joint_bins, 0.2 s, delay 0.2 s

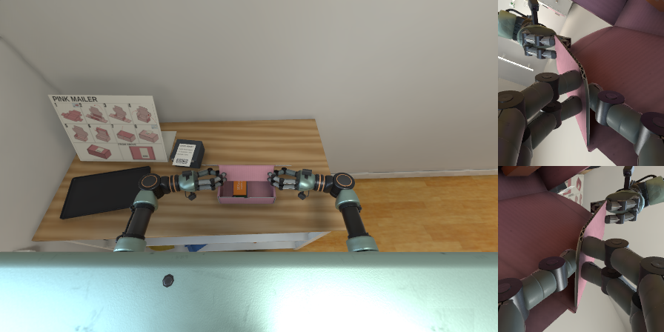R joints -5 12 87 97 -77 -163, 433 -84 160, 22 97 -12, -88 25 40, 0, tips 0 -9 145, 12 8 146, -12 6 146. L joints -6 14 87 99 -76 -163, 431 99 159, 23 -97 -12, 87 26 -41, 0, tips 0 9 145, 12 -7 146, -12 -5 146. Torso joints 825. Base. Head 0 60. Camera 118 0 770, 50 0 -86, 0 -100 0

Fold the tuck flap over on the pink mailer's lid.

141 129 122 130 105 204 0 128 127 128 128 129 129 128 128 128 141 129 121 130 105 202 1 128 130 129 128 127 128 128 127 129 128 128 128 128 128 128
